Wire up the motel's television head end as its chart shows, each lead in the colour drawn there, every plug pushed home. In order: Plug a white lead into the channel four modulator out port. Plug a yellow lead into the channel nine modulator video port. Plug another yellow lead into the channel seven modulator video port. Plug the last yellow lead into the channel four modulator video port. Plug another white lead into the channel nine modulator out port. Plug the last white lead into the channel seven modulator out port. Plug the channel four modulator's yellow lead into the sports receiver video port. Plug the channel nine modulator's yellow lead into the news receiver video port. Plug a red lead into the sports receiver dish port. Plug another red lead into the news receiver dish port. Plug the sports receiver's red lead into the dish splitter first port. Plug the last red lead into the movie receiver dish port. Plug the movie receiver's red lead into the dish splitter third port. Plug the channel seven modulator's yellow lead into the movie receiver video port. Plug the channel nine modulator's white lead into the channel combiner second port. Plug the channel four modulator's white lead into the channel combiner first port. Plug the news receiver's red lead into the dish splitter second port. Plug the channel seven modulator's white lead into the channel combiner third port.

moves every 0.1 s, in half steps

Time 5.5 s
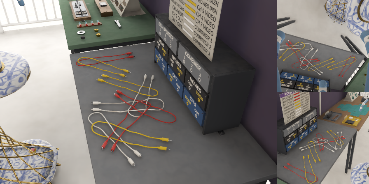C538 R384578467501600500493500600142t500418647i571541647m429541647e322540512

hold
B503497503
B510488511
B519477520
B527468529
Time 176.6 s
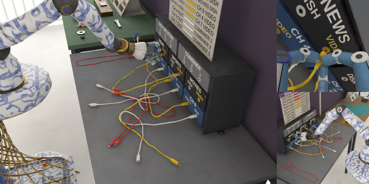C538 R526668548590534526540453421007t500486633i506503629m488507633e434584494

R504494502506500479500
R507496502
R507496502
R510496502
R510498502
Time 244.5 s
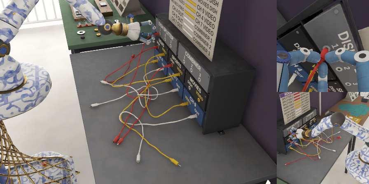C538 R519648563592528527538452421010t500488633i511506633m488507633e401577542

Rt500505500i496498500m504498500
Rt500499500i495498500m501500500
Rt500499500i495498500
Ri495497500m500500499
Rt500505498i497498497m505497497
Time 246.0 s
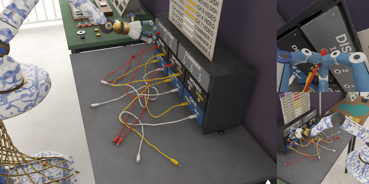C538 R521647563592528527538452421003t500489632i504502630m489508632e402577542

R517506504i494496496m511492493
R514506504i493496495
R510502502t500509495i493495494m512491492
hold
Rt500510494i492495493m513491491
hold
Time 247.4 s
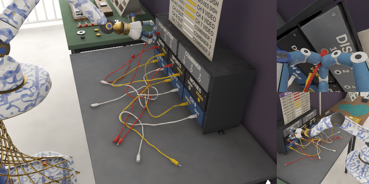C538 R521647564592528527538452421007t500487631i505503628m488509630e403577542

Rt500492502i512507503m492503502
Rt500495501i514508505m494502502
Rt500499501i509505504m499500501
R499498498t500498500m499500500
R489494496t500497500i502501500m499500500
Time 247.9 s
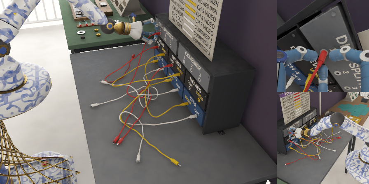C538 R522647564592528527538452421025t500480633i518511633m482511633e403578542

R475488492
R464476488
R457466486
R453452482498500507500
R449442473494502518500
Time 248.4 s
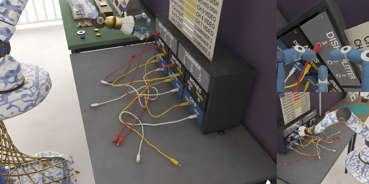C538 R511638560591531527540452422028t500478632i519511632m481511633e395567537

R444438455492502530500
R441440442490500537500
R443446435488500541500
R446454438488502541500
R453460443491502533500
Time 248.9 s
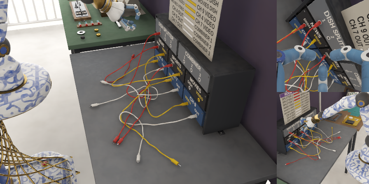C538 R495625545576561523554460426028t500478632i519511632m481511633e382547511

R460466452493500526500
R469474463495500519500
R477480472496500514500
R487488485
hold
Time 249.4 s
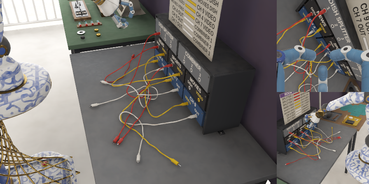C538 R488620537568570521559465427028t500478632i519511632m481511633e376543499

hold
R500500500
B500499500
B500492500
B500480500
B500467500
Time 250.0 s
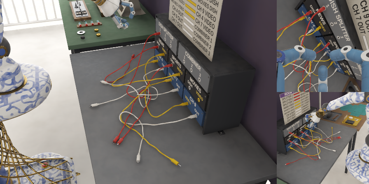C538 R489620533568571520559465427028t500478632i519511632m481511633e377543495

B500459500
R500500497 B501458500
B501462500
B500471501
B500484501
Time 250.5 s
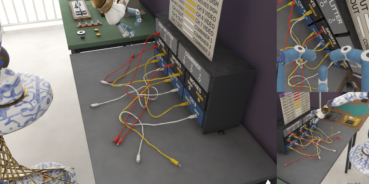C538 R496620513568571521559465427028t500478632i519511632m481511633e383543476

hold
hold
hold
hold
hold
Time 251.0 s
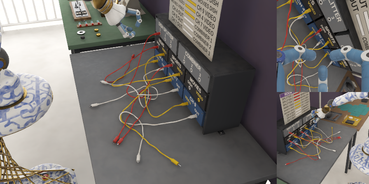C538 R496620513568571521559465427028t500478632i519511632m481511633e384543475

R498508488498504504500
R497518474495508509500
R494530461493516516500
R492538452492522522500
R491544442492528528500
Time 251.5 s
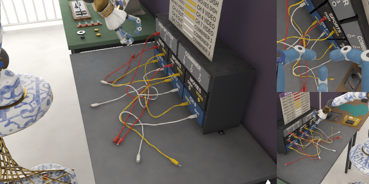C538 R494626505561579510555468423028t500478632i519511632m481511633e386544477

R490550435491536533500
R489552431492546538500
R489554428495554538500
R488554427499562530500
R488554429501566523500
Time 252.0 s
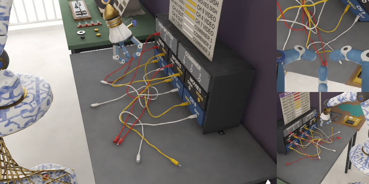C538 R491641485532594486524478405028t500478632i519511632m481511633e397550486

R486552431502570514500
R486554433499572506500
R484554438497576497500
R484554440494578492500
R484558440488580489500
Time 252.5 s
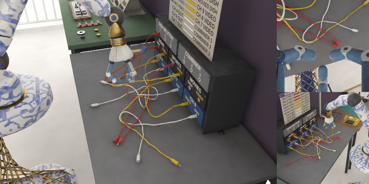C538 R486656467512595471458479412028t500478632i519511632m481511633e408559496

R485562442485580489500
R485566445481580490500
R485570445478580490500
R485574448478572492500
R486574452481564495500
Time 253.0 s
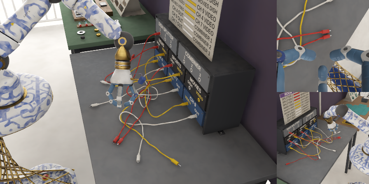C538 R481675451490588454409474469028t500478632i519511632m481511633e422580509

R488568461486550499500
R489562468489538499500
R492548475494522499500
R495536481497510500500e517534499
R498518491e505518503
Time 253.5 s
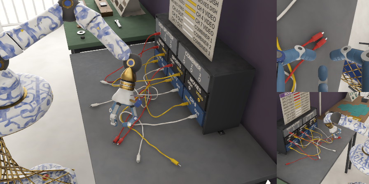C538 R478690443475584451404473501028t500478632i519511632m481511633e433597509

R499506498e500506503
hold
hold
hold
hold
R499500496504494499500t500495500i505503500m495503500
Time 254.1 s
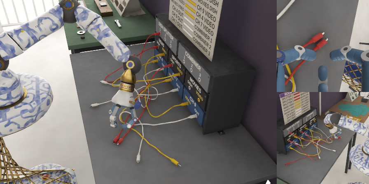C538 R478691443476584451404473501028t500478632i519511632m481511633e433598510

R497498490507488499500t500494500
R496498485510480499500
R497500484513476500500
R497502484517472502500
R496502483518466503500
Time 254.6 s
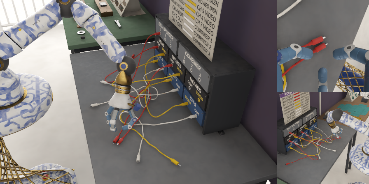C538 R478691439485589457406474480040t500472632i524514632m476514633e432590504

R495504481521460503500
R495506481522458505500
R497506481522458508500
R496508483522460510500
R497508484522464510500
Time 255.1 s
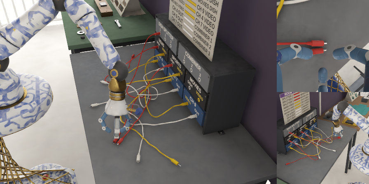C538 R477693435493595471423476441040t500472632i524514632m476514633e433578488

R497508484518466509500
R497508487515472508500
R495508488512478508500
R497510487508486506500
R496512485504490505500
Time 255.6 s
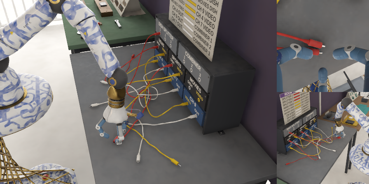C538 R476695431492598481441480422040t500472632i524514632m476514633e435576476

R498514491
R499516498
R500516500
R500514500
R500512500
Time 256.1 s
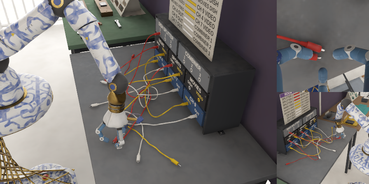C538 R476699430491598481443479420040t500472632i524514632m476514633e437579475

R500512500
R500512500
R500514500497500497500
R500508500483498486500
R500504500467494476500t500499502
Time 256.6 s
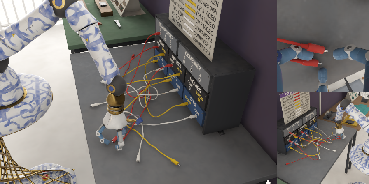C538 R476701430496597477443479421039t500473631i524514632m476514633e437579477

R501500502457494471500
R503498500457498473500t500498503
R501500502469516484500
R498502507485536494500t500497502
R498502507492544499500
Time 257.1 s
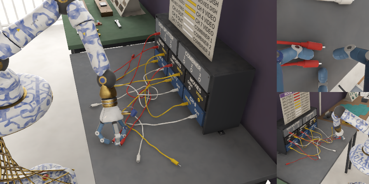C538 R476700431509587451430471434039t500473633i524514632m476514633e432587502

R499502508493546501500t500498501i499499500m501499500
R501504510494548502500t500499501
R501504510496548501500t500502500i498499500m502499500
R502506512494548499500t500502499i498499499m502499499
R503508510495548497500t500504498i495497498m506497497
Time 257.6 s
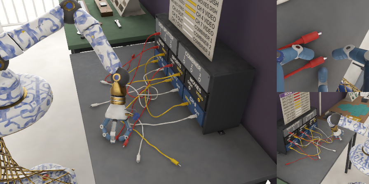C538 R476700433488585449409470471035t500475632i522513632m477513633e434600510

R505508509493548495500t500506497i491494495m510494495
R506508508494544492500t500508497i488493493m513493493
R504506505496528495500t500507497i489494494m510494494
Rt500506499i493496497m507496497
Rt500495504i508504506m491504506
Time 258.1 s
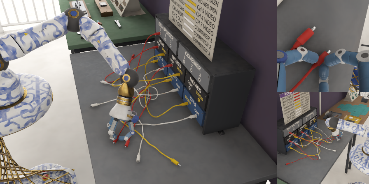C538 R476701435477584452404473500012t500483629i509505625m490508626e436608510

Rt500493505i510506508m488504508
Rt500492504m487505507
Rt500493503m495502502
hold
Rt500495503
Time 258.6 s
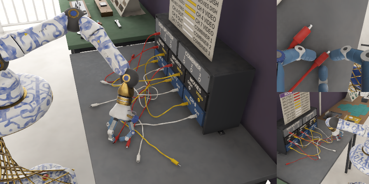C538 R476701435477584452404473500028t500478632i519511633m481511632e436608509

Rm497500502
hold
R503506500503496500500
R503508500504494499500t500496502m498500501
R503508500504496499500t500498502i499499500m499499501
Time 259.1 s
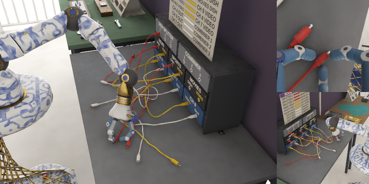C538 R476701435479585453403474497029t500477633i519511633m480512633e436606509

R503508500t500504500i495497499m504497500
Rt500505500i495497500
R500508500m504497500
Rt500504500i496498500m504497500
Rt500504500i498499500m504497500
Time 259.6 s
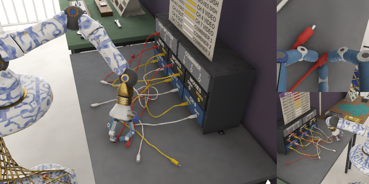C538 R477701435480586453403475496019t500482632i515508633m485509633e436606509

Rt500504500i499500500m504497500
Rt500504500i501500500m499500500
Rt500504500
Rt500501499i497498499m503497498
Rt500501498i494497497m505496497
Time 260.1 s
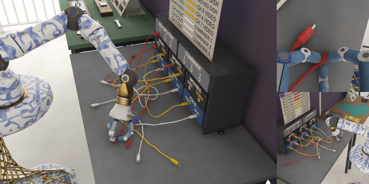C538 R477702435479586453403474496015t500487633i515509632m487509632e436606509

hold
R499506498i495497498
Ri497498500
hold
Rt500502499i499500501
hold
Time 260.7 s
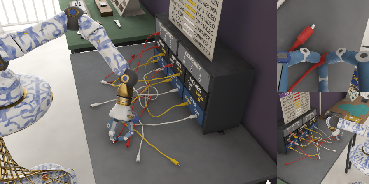C538 R477702435479586453403474496012t500486632i512507630m488508632e436606509

R500496500498500501500
R501482502494498502500
R504460502494494499500i500499500m504496497
R505444506498490494500t500503498i499499500m505495497
R504458505499490496500t500504498i498498499m506494496
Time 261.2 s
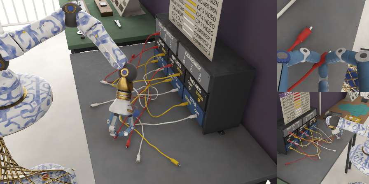C538 R478694436482585450403475493012t500486632i512506631m488508632e433602511

R501482502t500505497i497498499
Rm506494495
hold
R500500500499500498500i499500500m506493495
R505480503501490494500
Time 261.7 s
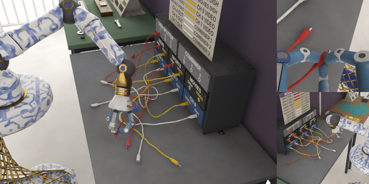C538 R478692436484585449403476491010t500486632i510505630m489508633e432600512

R511452509503476487500
R514434514504466483500
R517432514506460482500
R520438517506454485500i500500501m506492494
R520442517505452488500
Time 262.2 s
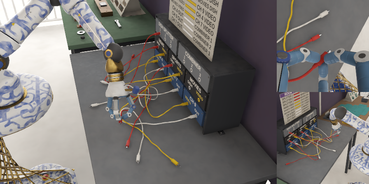C538 R483676440513587453409491459010t500486632i510505630m489507633e419579511

R525448521504450492500t500506496i501500501
R526454522501448494500i500500501m507491493
R530460527497446497500t500507495i499499500m508491492
R534466529495444497500t500508495i498499500m509490491
R538474533492442499500
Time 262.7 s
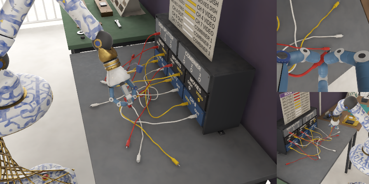C538 R491664447539586465441494420010t500486632i510505630m488507633e410561498

R538480536489442499500t500507495i499499500
R540488539487442497500
R542494538486440496500
R545500535486440493500
R547504534485440492500
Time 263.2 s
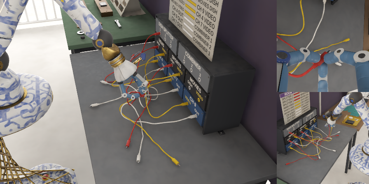C538 R504661457557580481491483402010t500486632i510505631m488507633e411556484

R549506534485440489500i500500501
R554506533488440486500
R560510531493442482500
R567514533495444481500e551532395
R575518534498448478500e556548404
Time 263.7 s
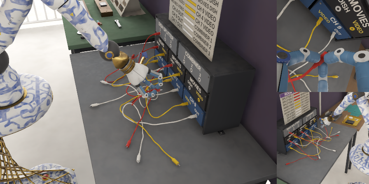C538 R520662467571570506539467414010t500486632i510505631m489507633e421559461

R578526534500454479500e560564403
R576528528502468483500e556568433
R569526520503486487500
R555524519502496490500
R541520515
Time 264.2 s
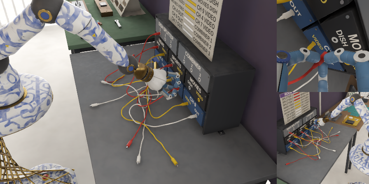C538 R539667475577560523553459426010t500486632i510505631m489507633e434574450

R524514506
R508506501
Rt500506496i501500501m507492493
Rt500505496m506493494
Ri502501501
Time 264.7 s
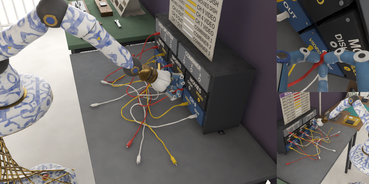C538 R542669476577559523553460425010t500486632i510505631m489507633e436577450

Rt500506496
R505500503
R512498505
R515496506
R514498507
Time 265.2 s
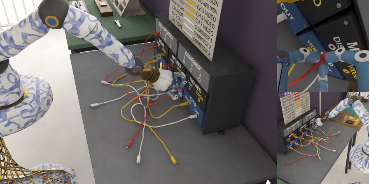C538 R545668477577559523553460425011t500486632i512506632m489507633e437578450

R512498505
R513500503
R510502499
R507504499
R506506498
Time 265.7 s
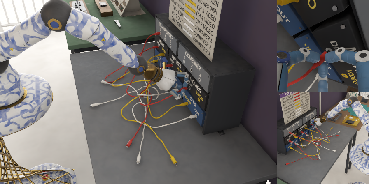C538 R548669478577559523553460425011t500486632i512506632m489507633e439580451

R505504496
R505504496
R504502499i497499498
R507504499t500505497m506494495
R509504498t500506496i496498497m506493494
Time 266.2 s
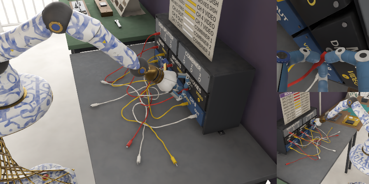C538 R549670477577559523553460425011t500486632i512505631m489507632e439582450

R506502501502500490500t500507496i495498498m507493493
R501498502508500478500t500508495i495498498m508492492
R500494503510500471500
R501492502508500470500
R501490502508500470500i500500501
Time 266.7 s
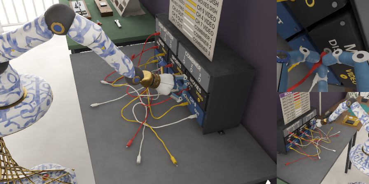C538 R549669477587542526545455423008t500486632i507503628m488506632e441584451

R501488502508500470500t500507495i498499498m509493493
R501492502508500478500
R504494502504500489500
R507494502i500501501
R508494504
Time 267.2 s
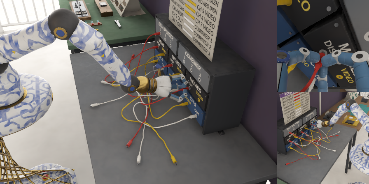C538 R549667477592528528538452421008t500485632i506503627m488507632e442587450

R508498504
R508500504i500499500
R507500502
hold
hold
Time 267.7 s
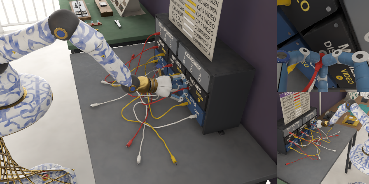C538 R550667477592528528538452421008t500486632i507503628m488507632e443587450

Rt500509496i497498498m510492493
R504498502t500509495i496497496m511492492
hold
R508498504
R510500502
R510500502i496497496
R510500502
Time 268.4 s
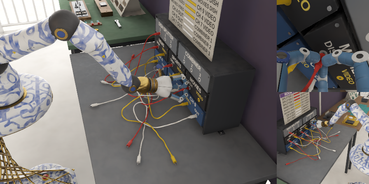C538 R550668477592528528538452421008t500486632i506503627m488507632e443588450

hold
hold
hold
R506498501t500505498i498498499m506496497
R502498499t500500501i499500500m501500500
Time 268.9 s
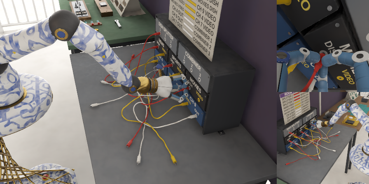C538 R550668477592528528538452421007t500486632i506503627m488507632e443588450

R493500498t500499500i501500500m499500500
R487504497t500498500i502501500m498501500e498494507
R485506494t500498499i503502500m498501499
R483506496t500501499i500501500m501499499
R487504497t500501500i501501501m500499500
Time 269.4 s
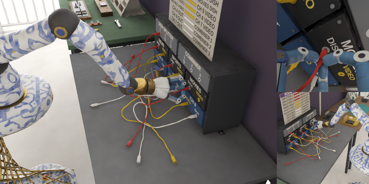C538 R547669477592527528538452421012t500484632i508504627m487508632e442587450

R493504498i502501502
R496502498i504502504m499500501
Ri504503504
Rt500499500i504503503
Rt500502500i500500502m502499500
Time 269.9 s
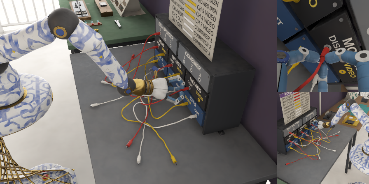C538 R546669476592527528538452421014t500484632i512507631m486508632e442586450

Rt500505500i497498501m504498500
Ri497498501
Rt500504500i496498500m504498500
Rt500499500i500501500m504498500
Rt500499500i499500500m501500500
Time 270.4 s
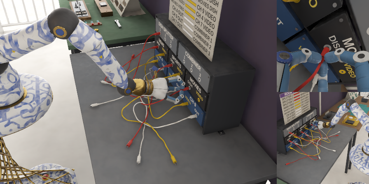C538 R546669476592527528538452421007t500488633i510506633m490506633e442586450

Rt500504498i494497496m505497496
Rt500508496i490494493m508495493
Rt500508495i489494492m509495492
R503496500m509495493
R506494501
